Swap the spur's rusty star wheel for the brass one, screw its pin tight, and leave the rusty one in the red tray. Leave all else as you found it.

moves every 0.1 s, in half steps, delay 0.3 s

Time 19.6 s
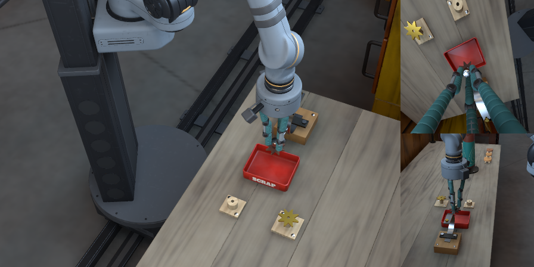C550 R532775475500600500400500510020e508652498

R498500499500500500510
R498500499500500500509
hold
hold
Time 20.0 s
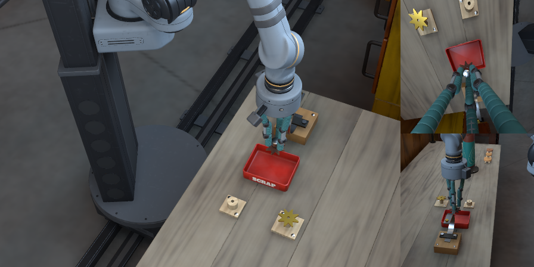C550 R532775475500600500400500498020e508652498

R500500500500506500500
R502500501500528500500
R502500501500556500500
R500500500500582500500
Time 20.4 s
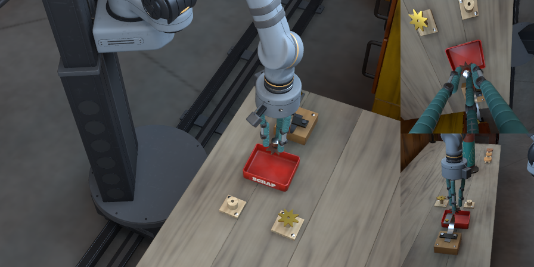C550 R532775475500600500400500499029e508652497

R500500500500598500500
R500500500499604502500
R500500500499606502500
R502500501500606500500
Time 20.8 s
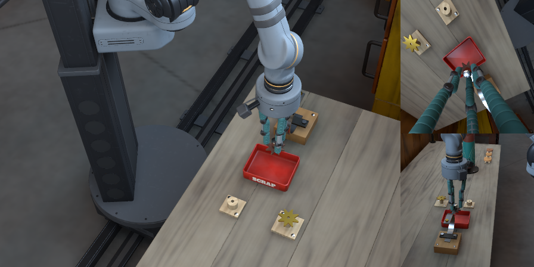C550 R532775475500600500411501545029e508652498

R500500500500606500500
R500500500500606500500
R500500500499606502500
R500500500499606502500
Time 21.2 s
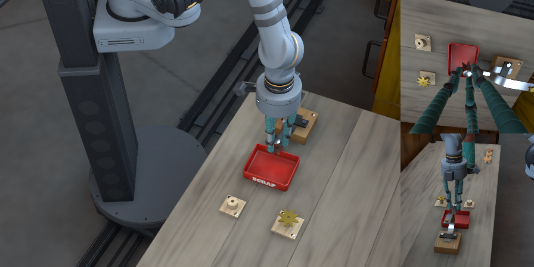C550 R532775475500600500470500595029e510652499

R502500501500606500500
R502500501500606500500
R500500500500606500500
R500500500499606502500
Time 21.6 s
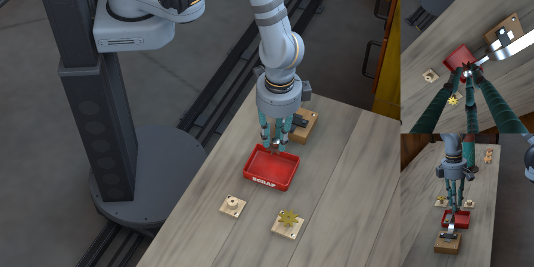C550 R532775475500600500547500588029e511653501

R500500500499606502500
R500500500500606500500
R500500500500606500500
R500500500499606502500
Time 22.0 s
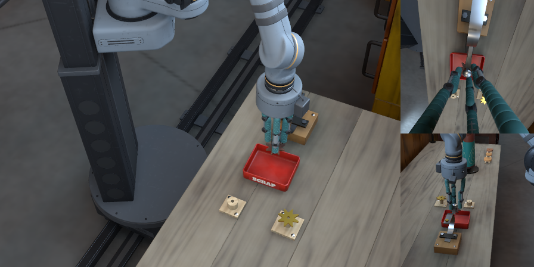C550 R532775475500600500599500517029e512654503

R502500501499606502500
R502500501499606502500
R500500500500606500500
R500500500500606500500
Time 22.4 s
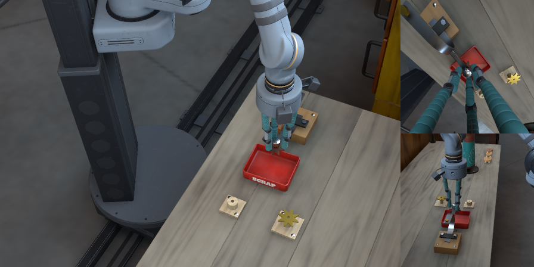C550 R532775475500600500586500449029e512654504

R500500500499606502500
R500500500499606502500
R500500500499604502500
R500500500499590502500
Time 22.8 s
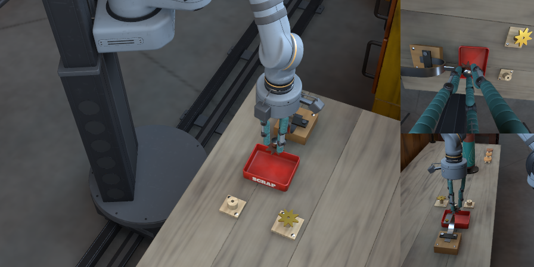C550 R532775475500600500523500403029e512656506

R500500500500570500500e500502500
R500500500500540500500
hold
hold
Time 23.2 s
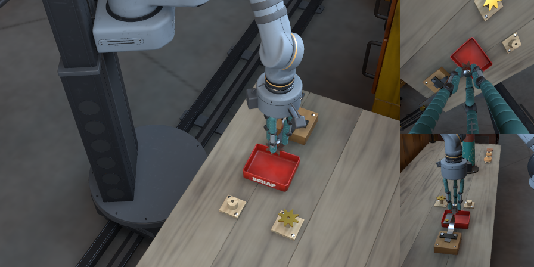C550 R532775475500600500454500411029e513657508

hold
R500500500500500500486
hold
hold
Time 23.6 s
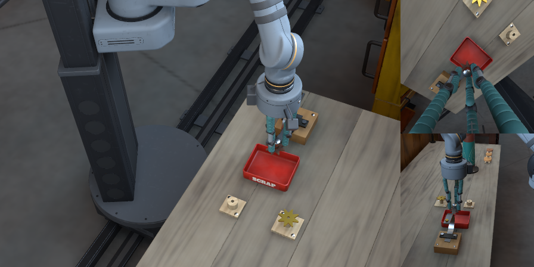C550 R532775475500600500444500417029e512657508

hold
R502500501
hold
R502500501500500500492
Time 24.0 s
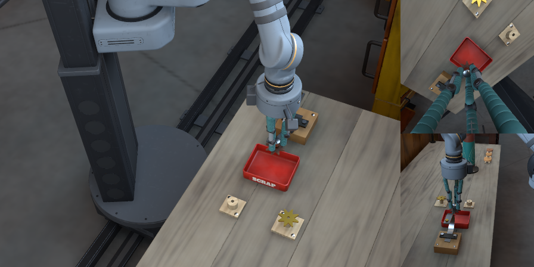C550 R532775475500600500444500417021e512657508

hold
R502500501500484500500
R502500501500458500500
R502500501500430500500
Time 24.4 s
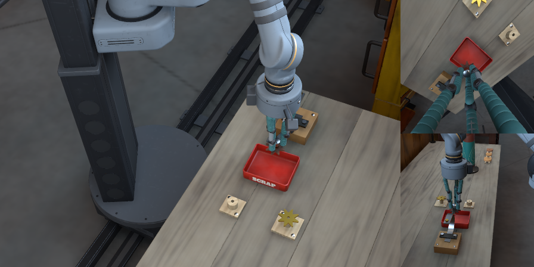C550 R532775475500600500444500417020e512657508

R502500501501408498500
R502500501501398498500
R502500501501394498500
R502500501501394498500
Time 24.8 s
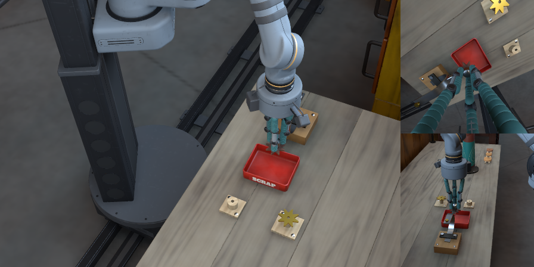C550 R532775475500600500479500402020e513656507

R502500501501394498500
R502500501501394498500
R500500500501392498500
R500500500501392498500
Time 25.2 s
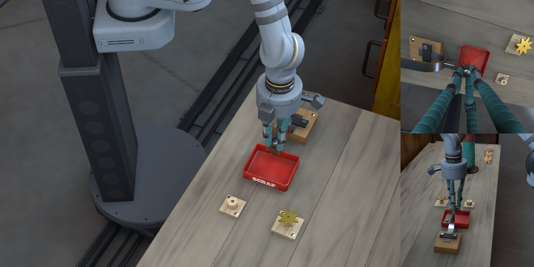C550 R532775475499600500555500416020e513655506

R500500500501394498500
R500500500501394498500
R500500500503394499500
R500500500503394499500
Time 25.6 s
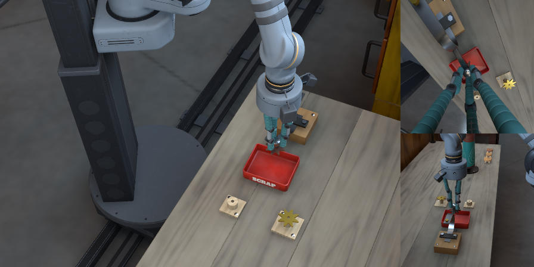C550 R532775475500600499598500482020e512654504

R500500500501394498500
R500500500500394500500
R500500500500394500500
R500500500501394498500
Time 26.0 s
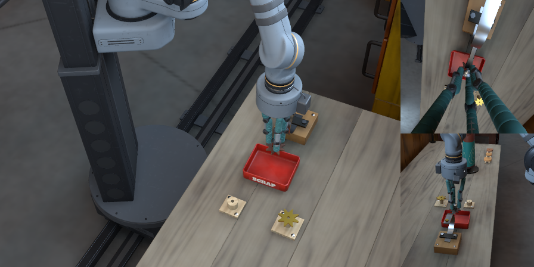C550 R532775475500600500581500558020e512653502

R500500500501394498500
R500500500500392500500
R500500500500392500500
R500500500501394498500
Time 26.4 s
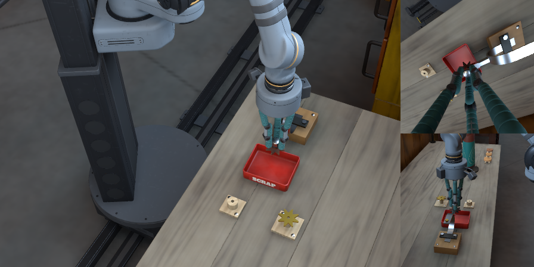C550 R532775475500600500515500599020e511653501

R500500500500394500500
R500500500500394500500
R500500500501394498500
R500500500500402500500
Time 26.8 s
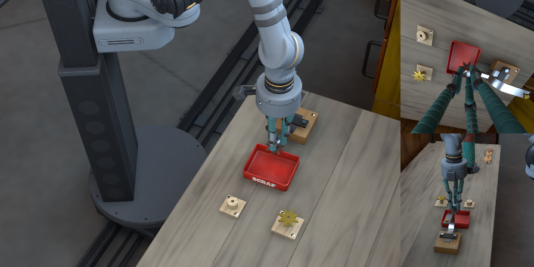C550 R532775475500600500439500579020e510652499

R500500500500418500500
R500500500500446500500
R500500500500476500500
hold
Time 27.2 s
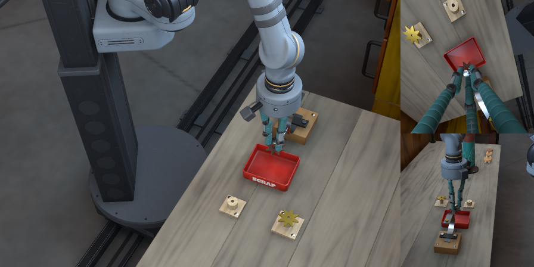C550 R532775475500600500400500509020e508652498

hold
R500500500500500500510
R500500500500500500509
hold
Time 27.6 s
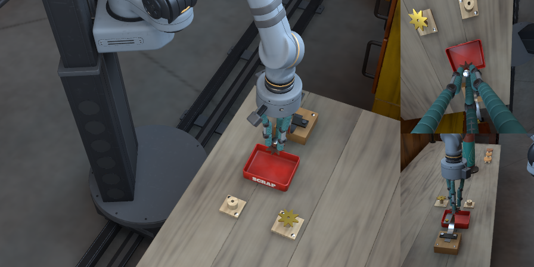C550 R532775475500600500400500498020e508652498

hold
R500500500500504500500
R500500500500528500500
R500500500500556500500
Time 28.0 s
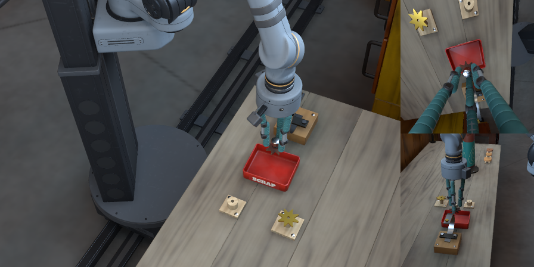C550 R532775475500600500400500498030e508652498

R500500500500582500500
R500500500500598500500
R500500500500604500500
R500500500499606502500
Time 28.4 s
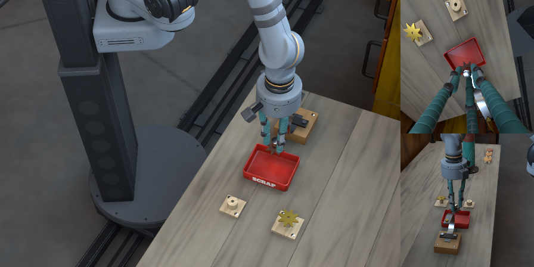C550 R532775475500600500407500536029e509652498

R500500500499606502500
R500500500500606500500
R500500500500606500500
R500500500499606502500
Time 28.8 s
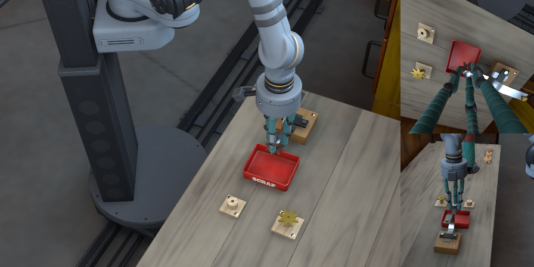C550 R532775475500600500451500587029e510652499

R500500500499606502500
R502500501500606500500
R500500500500608500500
R500500500499608502500
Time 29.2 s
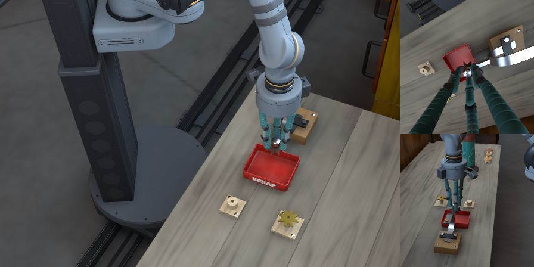C550 R532775475500600500538500592029e511653501

R500500500499606502500
R502500501500604500500
R500500500500606500500
R500500500499606502500
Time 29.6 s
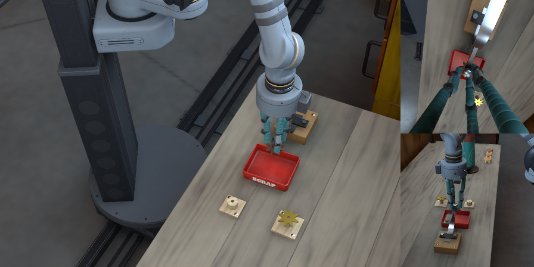C550 R532775475500600500593500536029e512653503

R500500500499606502500
R500500500499606502500
R500500500500606500500
R500500500500606500500
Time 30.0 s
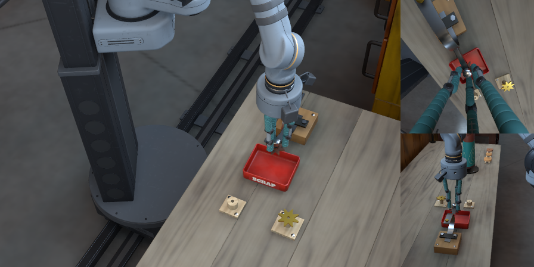C550 R532775475500600500591500458029e512654504

R500500500499606502500
R503500499499606502500
R502500501499606502500e502502505
R500500500499604502500
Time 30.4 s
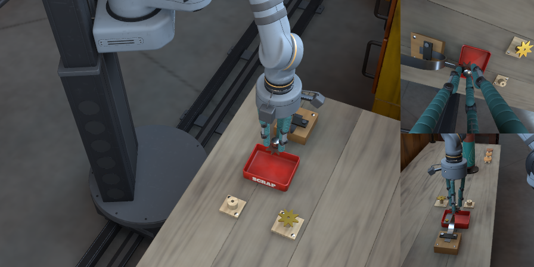C550 R532775475500600501542500409029e512655506

R500500500499590502500
R500502500500570500500
R500502500500538500500
R500500500500514500500
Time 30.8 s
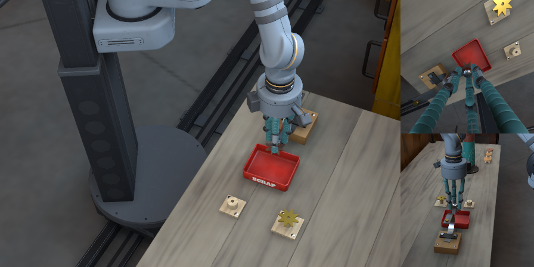C550 R532775475500600500459500409029e513656508

hold
hold
R500500500500498500486
hold
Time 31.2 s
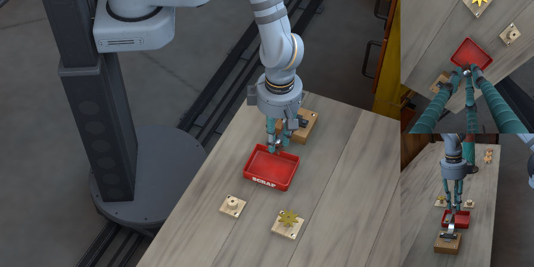C550 R532776475500600500443500418029e513657508

hold
hold
hold
hold
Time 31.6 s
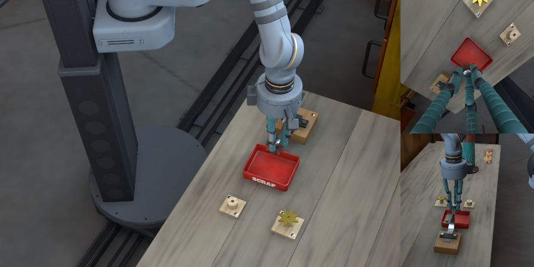C550 R532776475500600500444500417021e512657508

R502500501500496500492
R502498501500472500500
R502498501500444500500
R502498501500418500500
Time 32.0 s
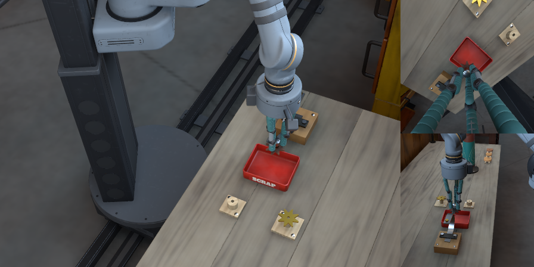C550 R532776475500600500445500417020e512657508

R502498501501402498500
R502498501501396498500
R502498501501394498500
R502498501501392498500
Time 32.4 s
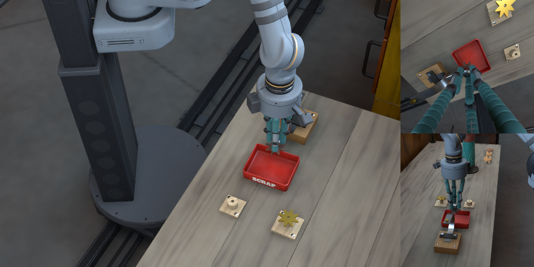C550 R532776475500600500489500401020e513656507

R502498501501394498500
R502498501501394498500
R502498501501394498500
R502498501501394498500
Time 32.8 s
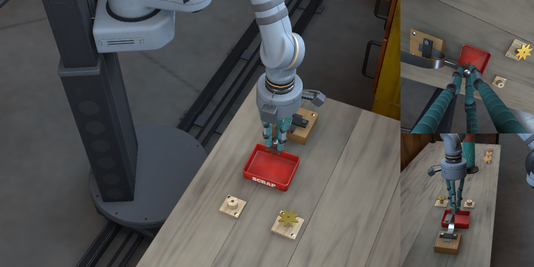C550 R532776475499600500563500423020e513655505

R502498501501394498500
R500496500503392499500
R500496500503394499500
R500496500501394498500
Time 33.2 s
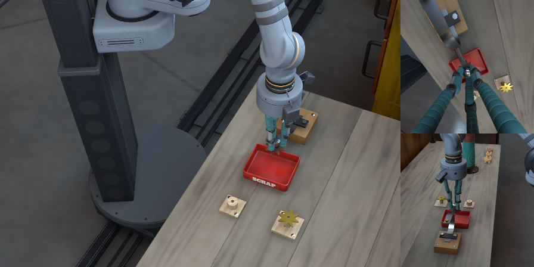C550 R532776475499600499600501492020e512654504

R500496500501394498500
R500496500501394498500
R500496500501392498500
R500496500500394500500
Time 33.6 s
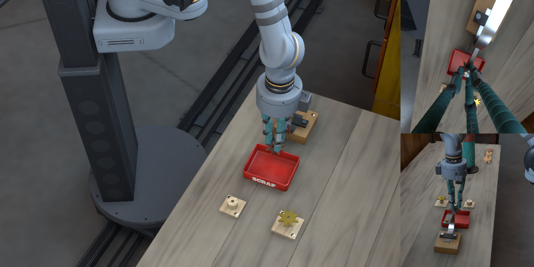C550 R532775475500600499575501566020e512653502

R500496500500394500500
R500496500501394498500
R500496500501394498500
R500496500500394500500
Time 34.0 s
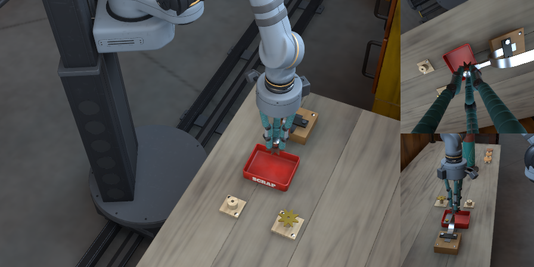C550 R532775475500600500505501600020e511653501

R500496500500394500500
R500496500501394498500
R500496500501396498500
R500496500500410500500
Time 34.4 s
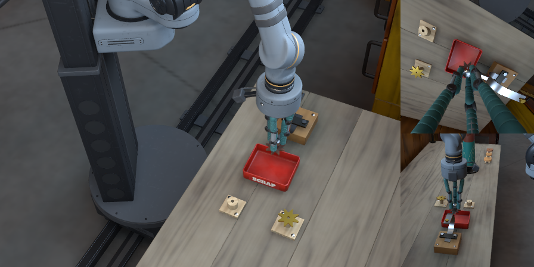C550 R532775475500600500431500573020e510652499

R500496500500430500500
R498498499500460500500
hold
hold
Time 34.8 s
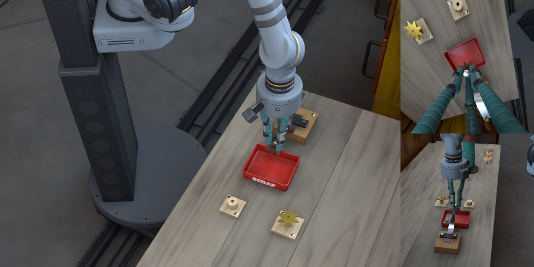C550 R532775475500600500400500510020e508652498

hold
R500486500500504500500
R500472500500508500500
R498456499500518500500
R495450496500530500500
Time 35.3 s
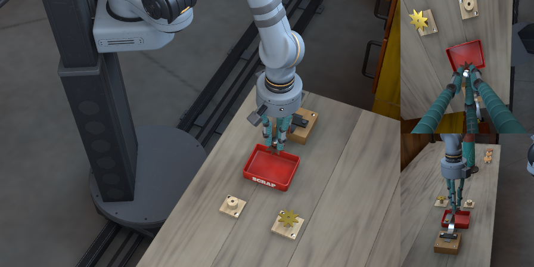C550 R532775475500600500400500498020e508652498

R480468480502536501500
R464492462502536501500
R456512450500536500500
R454520449500538500500
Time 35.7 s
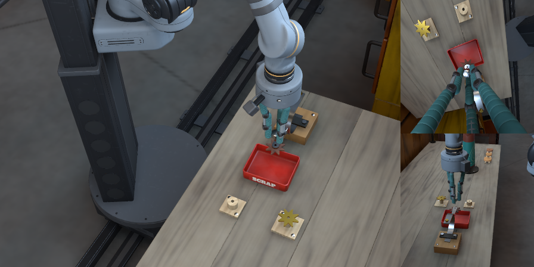C550 R531765474500600499401500516020e502647501

R457522453500538500500
R457524455500538500500
R457526455497538501500
R457526453497536501500
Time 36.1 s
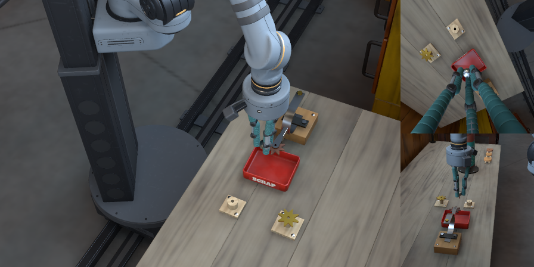C550 R523767465500600500408500539020e499649495

R459526454500536500500
R459526454500536500500
R459530458497536501500
R465532465497534501500
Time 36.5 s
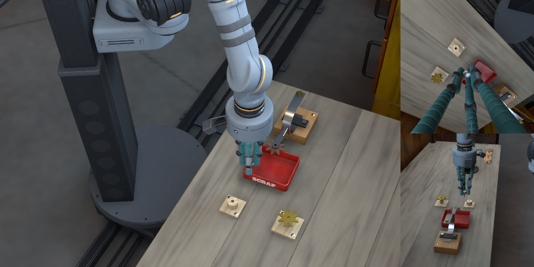C550 R513773455500600500423500564020e495653486

R478528475500526500500
R487522485500516500500
R495512496498508499500
R500504500
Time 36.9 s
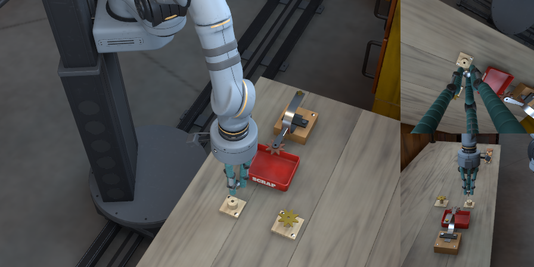C550 R504780445500600500445500584020e490660476

hold
hold
hold
R499502502
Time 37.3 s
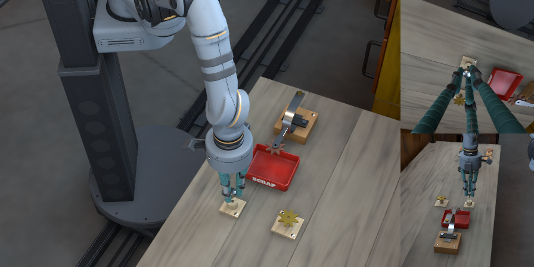C550 R503783444501600500450501586020e490661476

R501506503
R504508502
R504510502
R502510501
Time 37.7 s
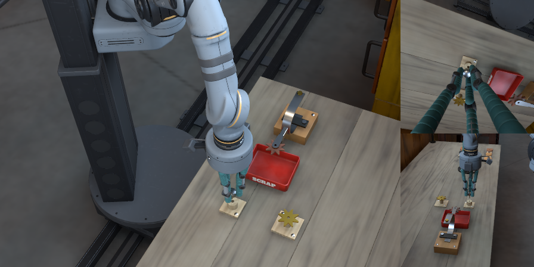C550 R503783444501600500449501586020e490661476

R502510501
R500510500
R500510500
R500510500
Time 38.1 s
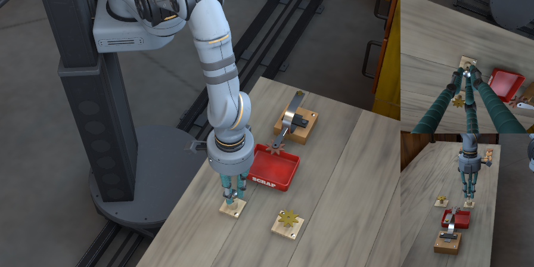C550 R504786444501600500449501586020e491662475

R500510500
R500510500
R500510500
R500510500
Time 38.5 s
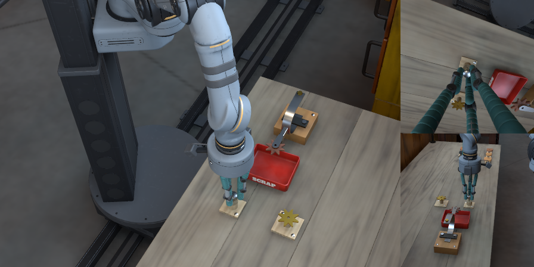C550 R504788444500600500449500586020e491664474

R500508500
R500506500
hold
hold
